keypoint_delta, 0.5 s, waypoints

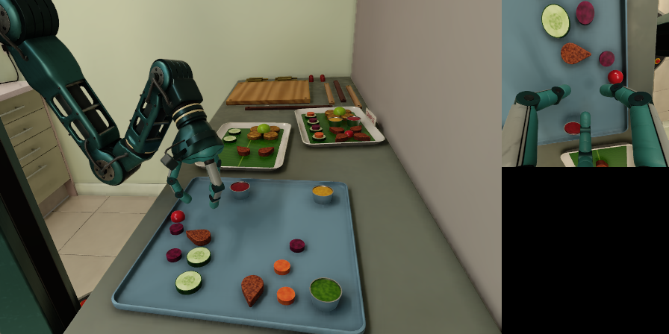R -119 362 589, -1 100 1, -60 -1 80, 53, tips 0 -35 153, 30 17 153, -30 17 153. Base. Camera 427, -3 46 89, 100 6 0

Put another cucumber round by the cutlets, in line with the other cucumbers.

R490514315480500492521502504t500500500i500500500m500500500 B500500500
